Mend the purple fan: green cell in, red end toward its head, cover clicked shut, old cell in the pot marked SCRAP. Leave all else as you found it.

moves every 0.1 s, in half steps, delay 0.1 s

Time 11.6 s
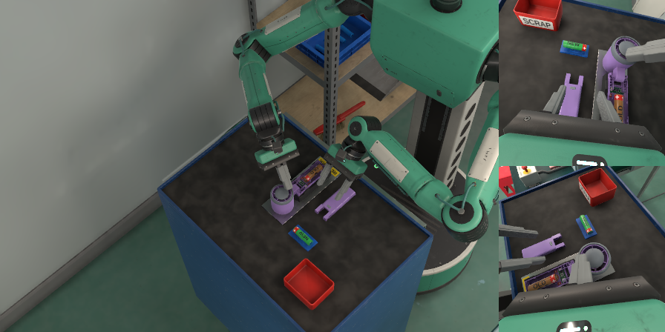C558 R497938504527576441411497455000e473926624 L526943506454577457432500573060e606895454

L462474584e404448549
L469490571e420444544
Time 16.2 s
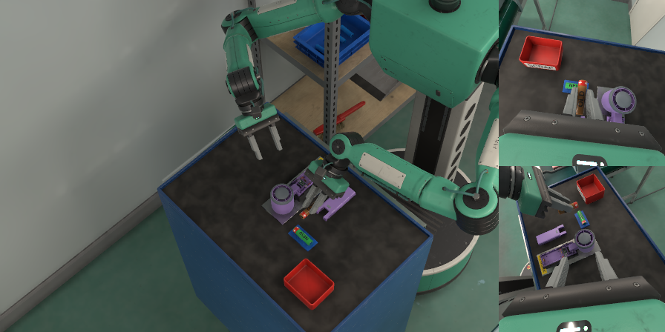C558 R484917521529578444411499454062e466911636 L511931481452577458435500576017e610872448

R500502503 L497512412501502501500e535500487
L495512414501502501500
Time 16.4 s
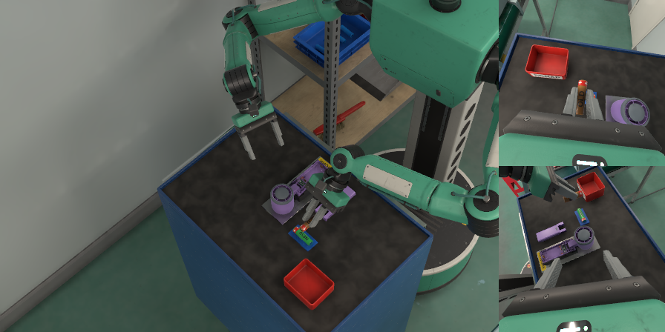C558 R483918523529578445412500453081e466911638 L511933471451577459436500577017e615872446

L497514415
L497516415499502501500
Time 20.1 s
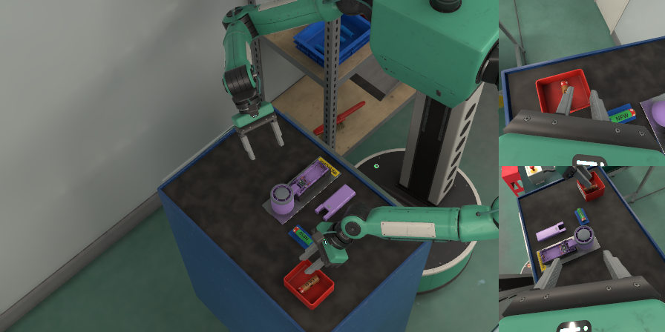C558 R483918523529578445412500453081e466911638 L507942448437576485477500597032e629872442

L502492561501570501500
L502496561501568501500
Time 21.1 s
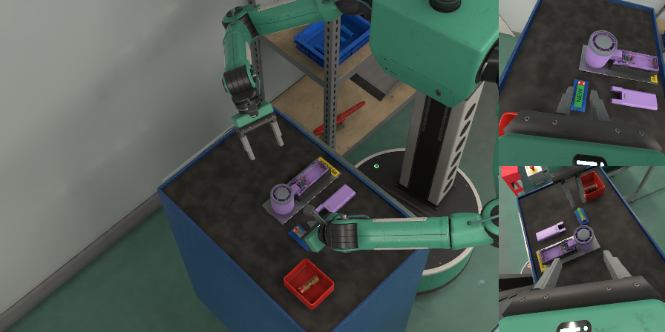C558 R483918523529578445412500453081e466911638 L508943474455575548573500568032e625883444

hold
L496510507
L489524511
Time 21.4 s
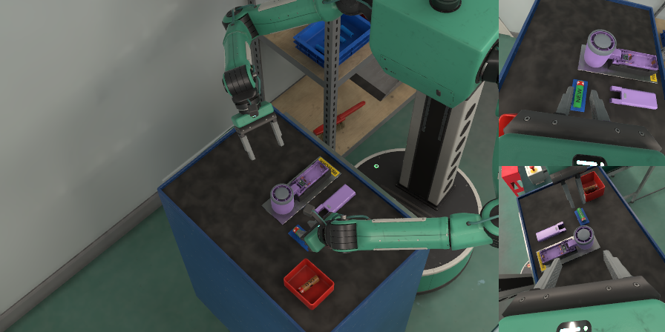C558 R483918523529578445412500453081e466911638 L509943474455575548573500568032e625883444

L490536510499500499500
L496540507
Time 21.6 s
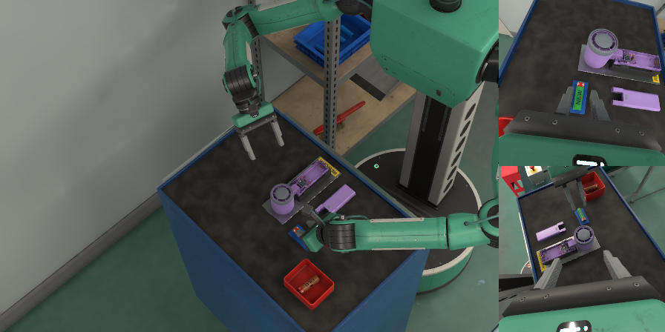C558 R483918523529578445412500453081e466911638 L507946476455575548573500568032e623885445

L501536504
L503526500
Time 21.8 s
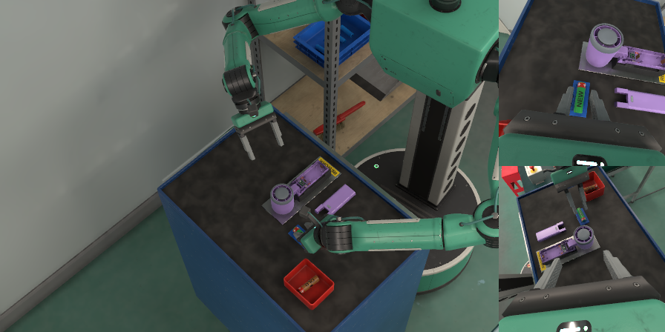C558 R483918523529578445412500453081e466911638 L506950476456576548573500568032e622887446

L503514500
hold
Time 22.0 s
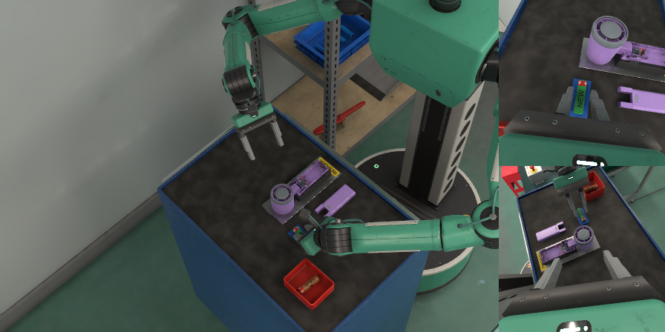C558 R483918523529578445412500453081e466911638 L506953476456576548573500568032e621889446

hold
L503496500499500501468
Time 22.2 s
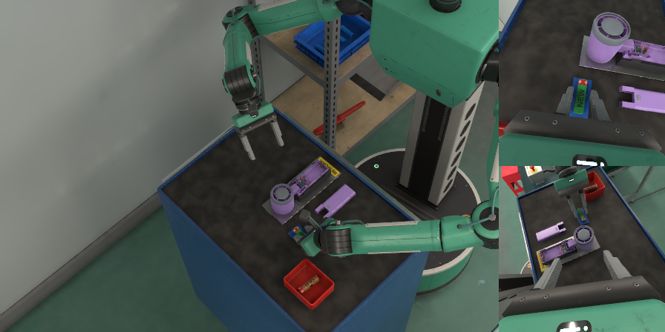C558 R483918523529578445412500453081e466911638 L506954476456576548573500568032e621889447

hold
hold
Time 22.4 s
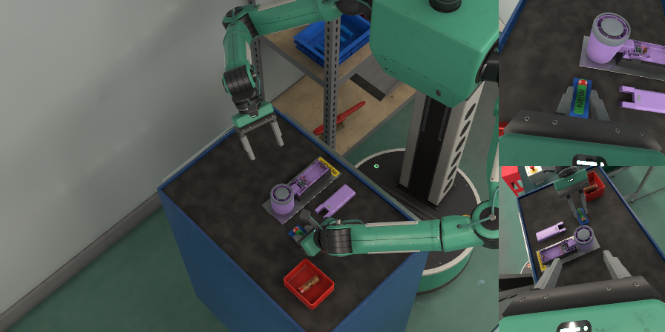C558 R483918523529578445412500453081e466911638 L506954476455576548573501568021e621889446

hold
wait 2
L503484503
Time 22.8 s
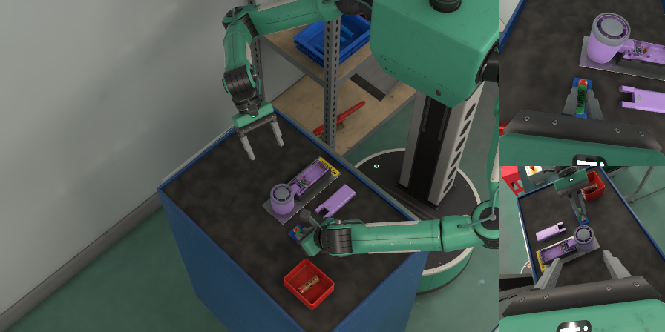C558 R483918523529578445412500453081e466911638 L506954476455576548573501568017e621889446

L503464506500496500500
L504438516500484500500
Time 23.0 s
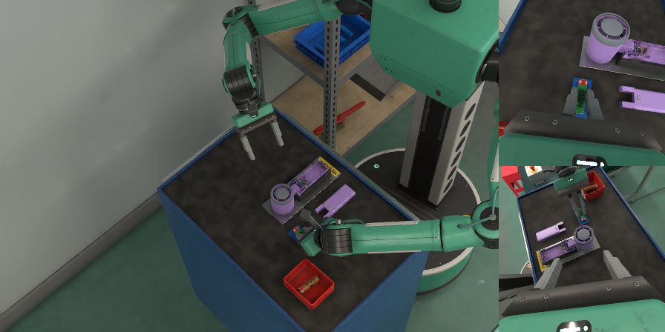C558 R483918523529578445412500453081e466911638 L506953476455576548573501568017e621888446

L506422528500472500500e514432483
L504430538500466500500e503406486
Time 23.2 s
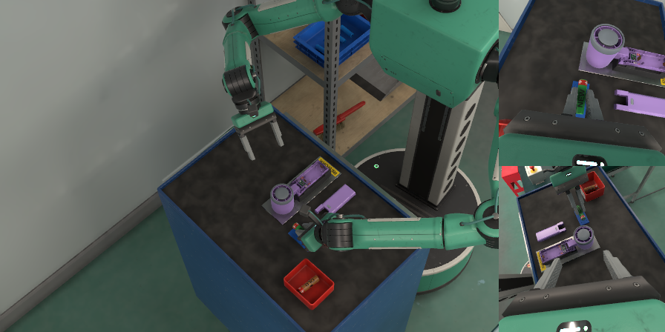C558 R483918522529578445412500453081e466911638 L506947478453576545570500572017e623884445

L506452542500462500500e487386493
L506466542500460500500e473374507
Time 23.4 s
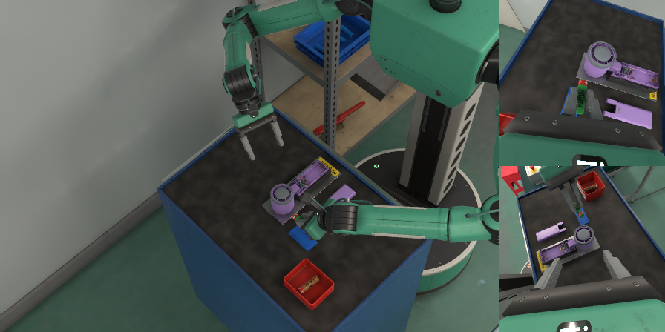C558 R483918523529578445412500453081e466911638 L507940481448576539560501580017e624874443

L507468538500462500500e459368521
L507476535500466500500e456386530
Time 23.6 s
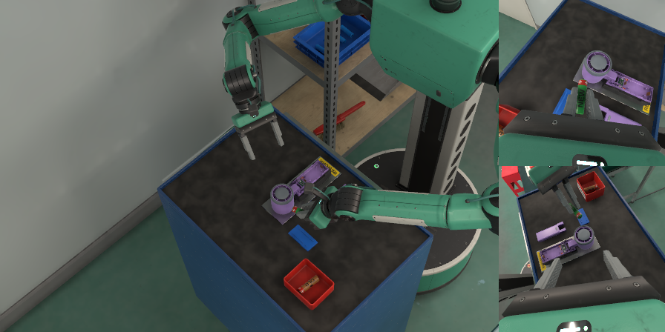C558 R483918523529578445412500453081e466911638 L507936486442576531548501588017e621860444

L509484534501468499500e469432523
L511490534501468499500e484496507
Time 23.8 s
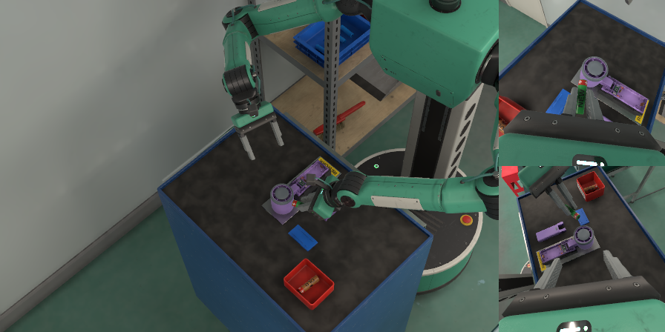C558 R483918523529578445412500453081e466911638 L507933490439576523537501593017e617847447

L510488530501468501500e497532494
L510488530501466501500e494544494
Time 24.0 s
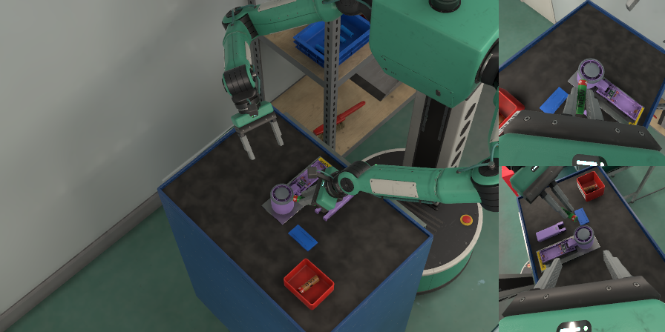C558 R483918523529578445412500453081e466911638 L508932493438576516526501597017e616845448

L510490547500452500500e473556502
L514492568500434500500e441564517
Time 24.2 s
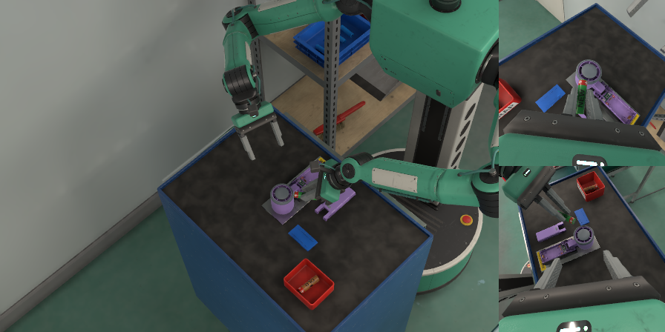C558 R483918522529578445412500453081e466911638 L509931496436576509514500599017e616850447

L517496582499420501500e401560540
L522508583499418501500e377560564
